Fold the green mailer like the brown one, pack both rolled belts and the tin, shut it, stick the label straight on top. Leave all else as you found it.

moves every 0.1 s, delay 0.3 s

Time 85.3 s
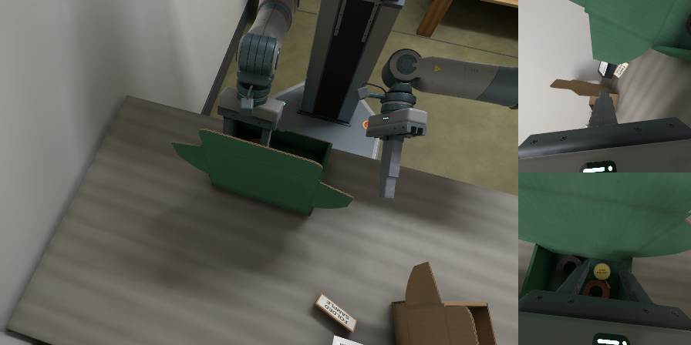C567 R490693337485589457405500532071e513665443 L565675309486536408467587538000e657641357

B499501500
B492505500
B479513500
B466521499
B460524499
L505497505 B462523500
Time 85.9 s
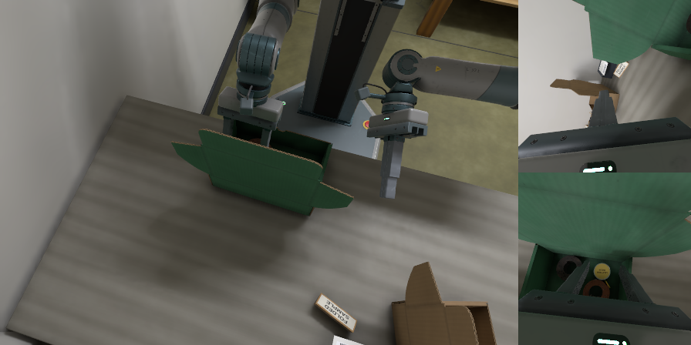C567 R490693337486589457405500532071e514665444 L566676309487536408468587538000e658640358

R501499500 B473516500
B488507500
hold
hold
hold
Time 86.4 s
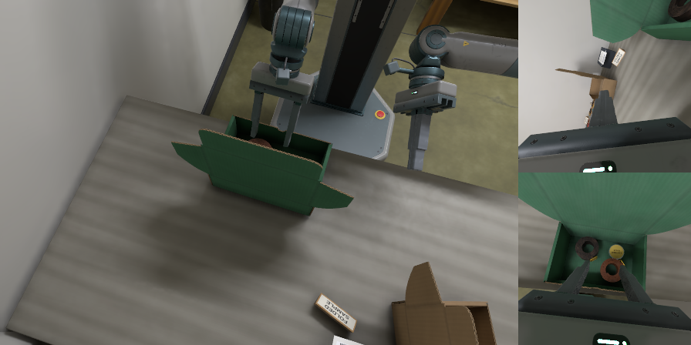C567 R507692353485589456405500532071e530665458 L584675325486535407467587538000e674640371

hold
hold
hold
hold
hold
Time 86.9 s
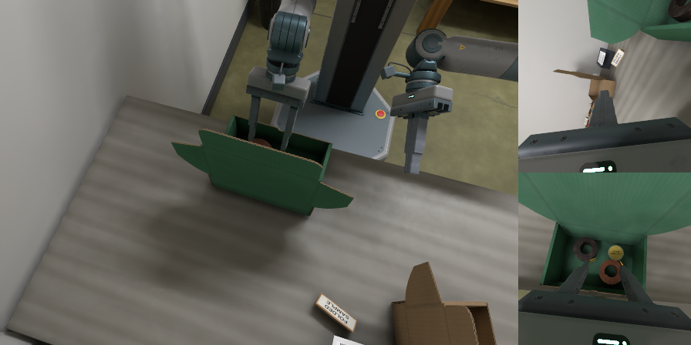C567 R505693351486589457405500533071e530665458 L581676323486536408468587538000e674640371

hold
hold
hold
R496485497498493510486 L482493482493505495500
R492472492496487520473 L463489462487510489500e475491475
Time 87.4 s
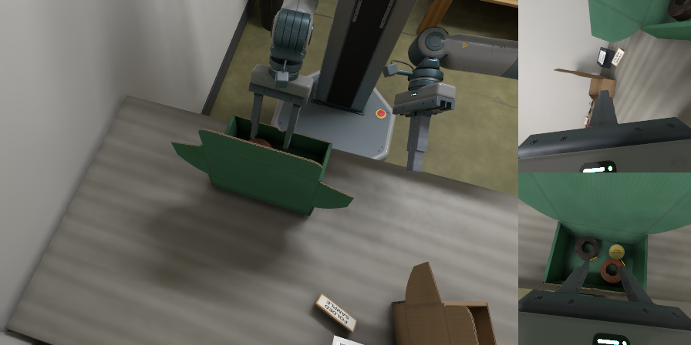C567 R506693351485589457405500533071e530665458 L582675323486536408468587538000e674640371

R488461487495482528500 L449484446482514485500e465486466
R487460486495481530487 L445484444481515483500e464482465
R488458486495480530500 L445483445480515483500e464481467
R490458487495480530487 L449484449481514484500e466480470
R490457488495481530500 L465488466487510489500
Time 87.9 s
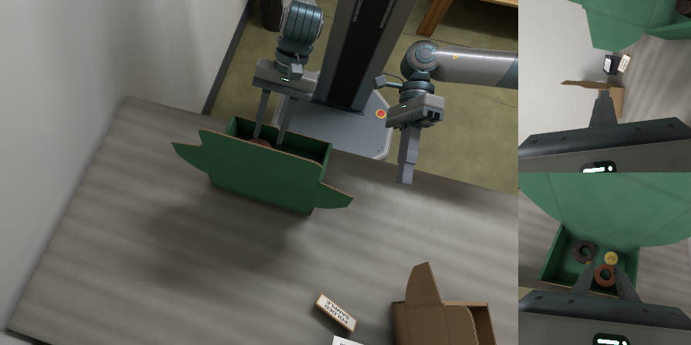C567 R504685349475583451404483521044e525666459 L572673313481526405480593529000e667638365

R491457487494481530489 L482494484
R492457487495481529500
R493457487495480529495 L500499501
R493456486495480530500
R493457486494480530500
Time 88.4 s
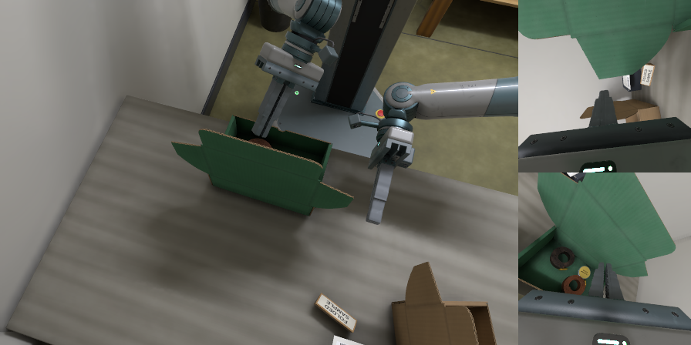C567 R499667343457563435419441497004e509664459 L554667293468508406503600508000e655632354

R494457486494480530500
R495457487495480529500
R496457488495480529500
R496459489495482528500
R498472492496487520500e460479498
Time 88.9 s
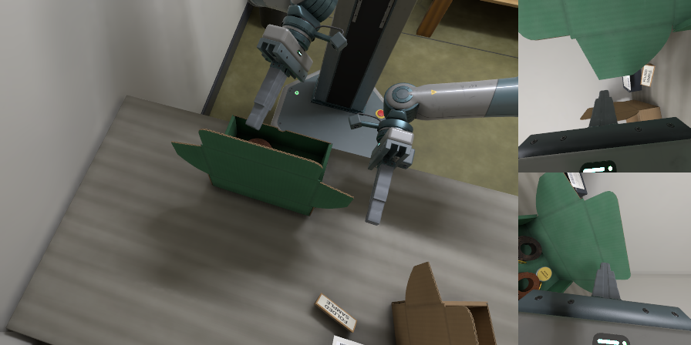C567 R496648336457537418457411483000e488659459 L554667293468509406503600508000e655631354

Re478487498
hold
R501498501
hold
hold
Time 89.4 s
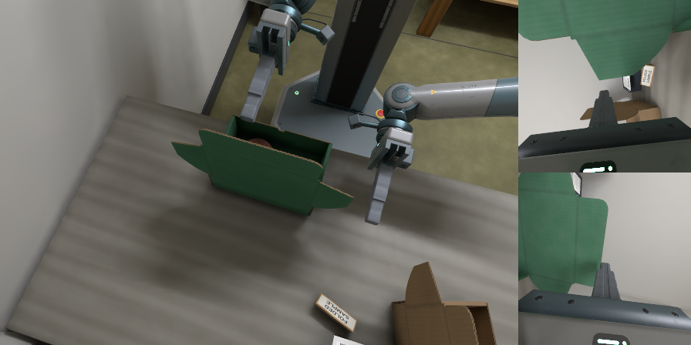C567 R494634332467518407494402483000e469650459 L554667294468509406503600508000e655632354

hold
R501500501 L500499501
hold
hold
hold
R496499488
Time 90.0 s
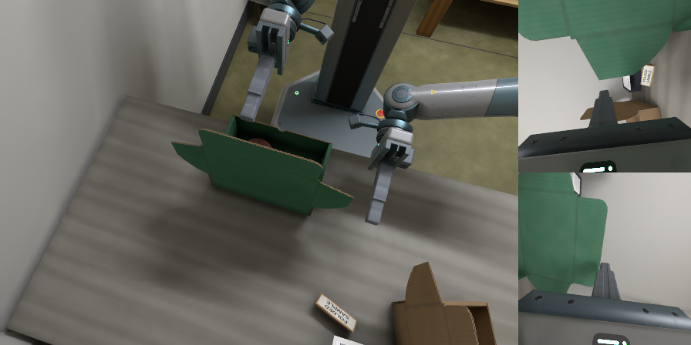C567 R494634332468517407494402484000e468650459 L554667294468509406503600508000e655631354

R491500474
R487500463
R487501462
R489503471
R493507484
R500507502
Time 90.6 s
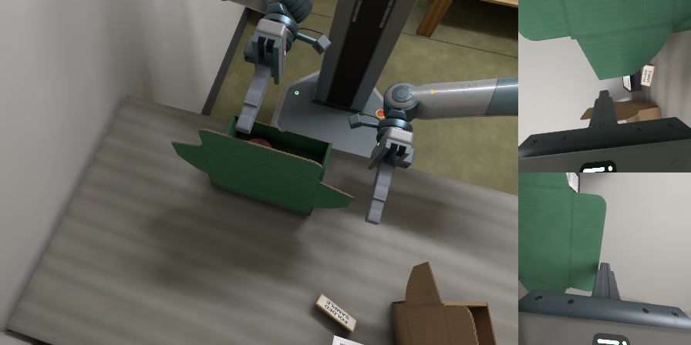C567 R492634324468517407494402484000e468649453 L554667294468509406503600508000e655631354

R505506515
R508505523
R509506525
R510512527
R511519529
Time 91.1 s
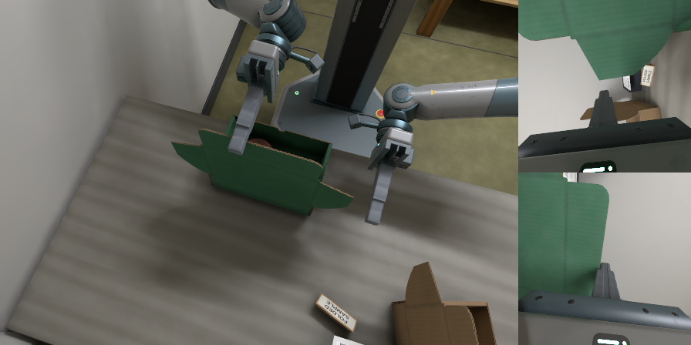C567 R490637318468517407494402484000e469649450 L554667294468509406503600508000e655631354

R511527529e504505530
R510536526e505505530
R507544519e507506528
R505543512
R502539505
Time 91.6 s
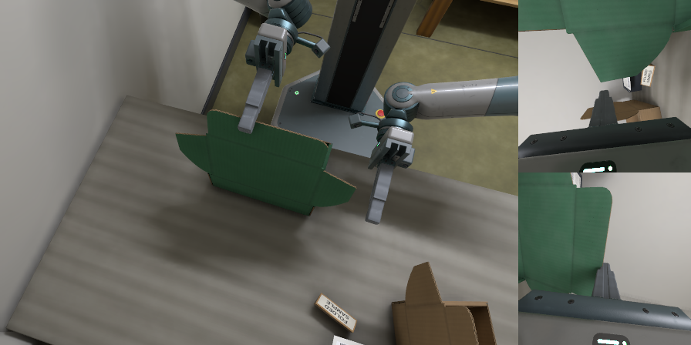C567 R494639330468515407495401486000e470651461 L554667294468508406503600508000e655631354

R501536501
R500527499
R501512501
R504492511
R506477522
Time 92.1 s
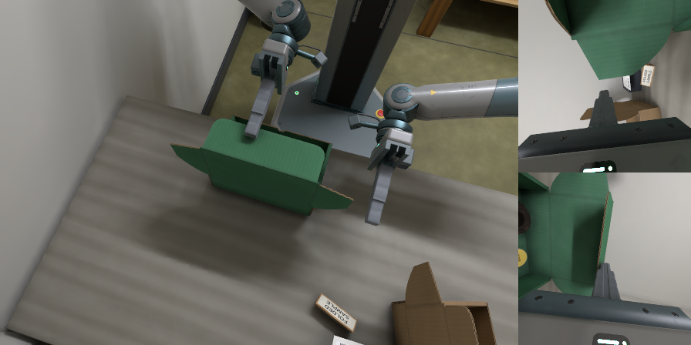C567 R495656335468517407495401484000e474654471 L554667293468509406503600508000e655631354

R500471532
R488474535499500500500
R467486533498500501500e466475533
R450500529497500501500
R439510526497500502500
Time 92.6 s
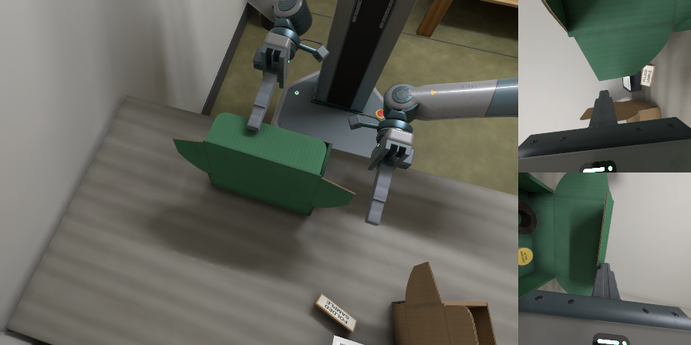C567 R496654340468517407494402484000e474653475 L554667293468509406503600508000e655631354

R436514525497500501500
R436514524497500501500
R437513521497500501500e477469529
R440515508497500501500e483479514
R443517491497501501500e490492496
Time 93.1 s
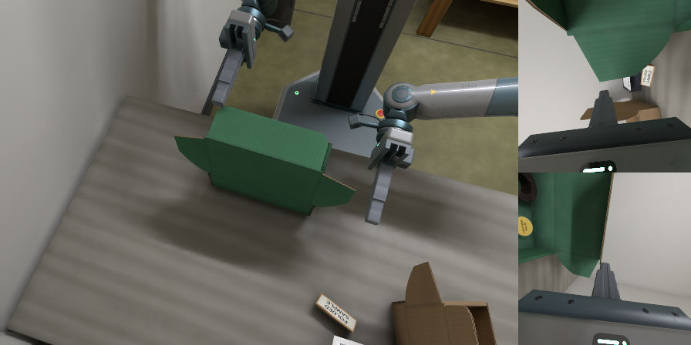C567 R476653353468513406496401487000e459640492 L554667294467509406503600508000e655631354

R453519469498501501500
R464519452
R474519442
R480517442
R488510459
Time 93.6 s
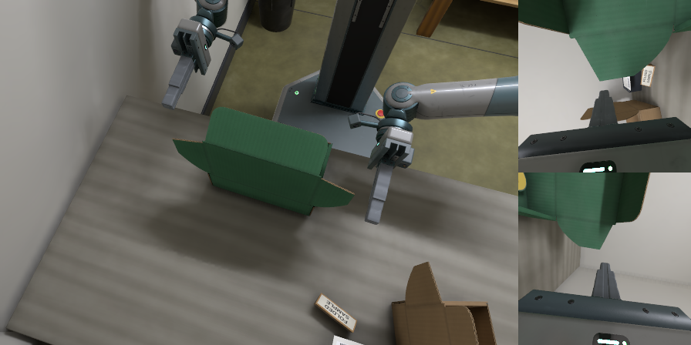C567 R449661353468509406497400492000e452632496 L554667294468509406503600508000e655631354

hold
R501500496
hold
hold
hold
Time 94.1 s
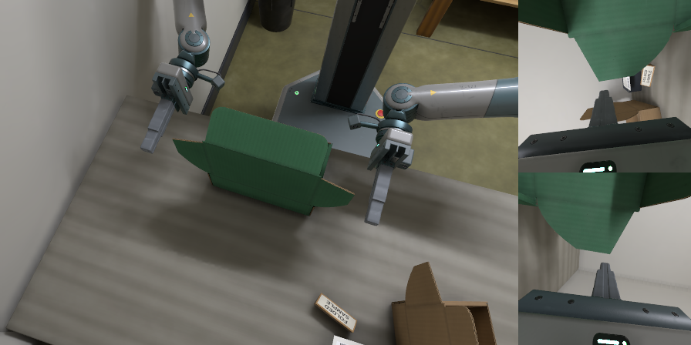C567 R440667333468508406497400492000e456640479 L553667293468509406503600508000e655631354

hold
hold
R502498500
R502498500
hold
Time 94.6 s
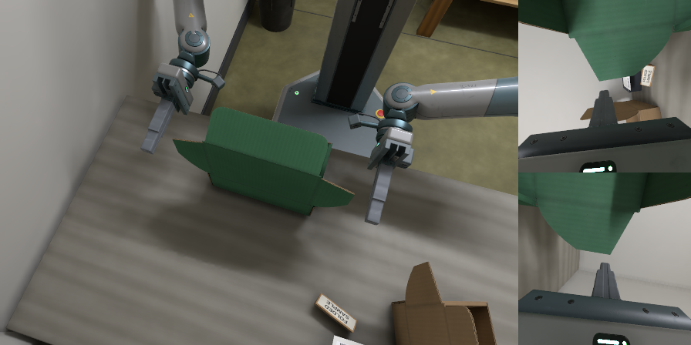C567 R441668333468509406497400492000e455640478 L554667294468509406503600508000e655631354

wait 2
R498499485 L494499487
R495498470 L486499474
R496498460e501504460 L478498466
R500499461 L476499470
R508498473 L477498484
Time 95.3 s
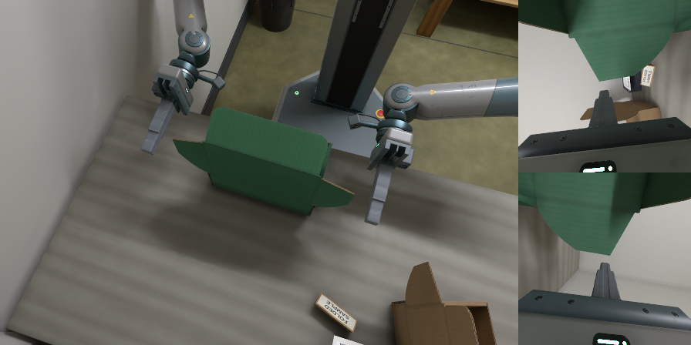C567 R440667331468509406497400492000e456640477 L553667293468509406503600508000e655631354

R516498486 L481499499e478499498
R519498502 L488498512
R518498511 L495498519
R515499517 L500499522
R518499517 L499499525
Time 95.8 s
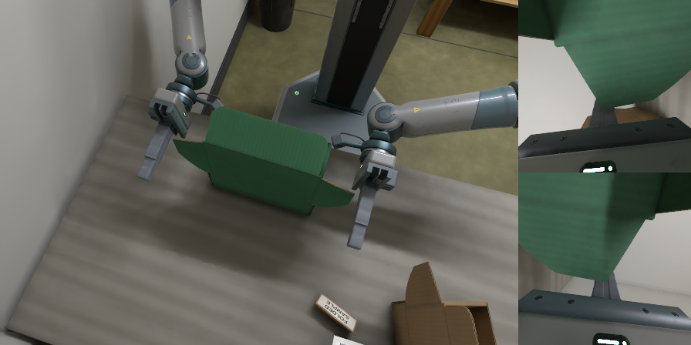C567 R441667317467509406497400492000e457643464 L543667282468509406503600508000e644630351

R522499518500500500500 L496499528
R527499518 L492499531
R531499516 L487500532e483511509
R533499512 L482500530e478510509
R535500506 L478500526e473510509
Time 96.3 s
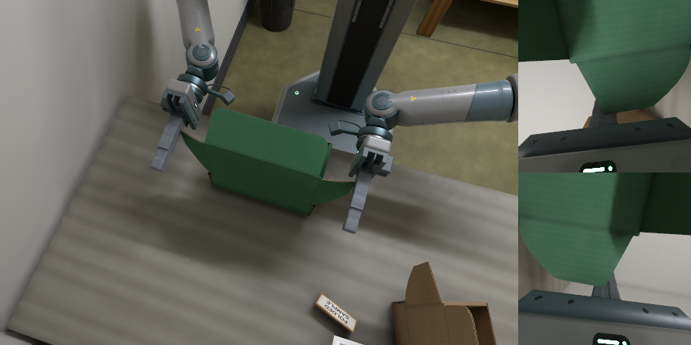C567 R448667323469509405497400492000e458643469 L542667291466509406503600508000e645632353

R534500501 L476500522e472509510
R527500499 L480499515
R518499498 L486499509
R513499498 L491499505
R511498498 L493499504
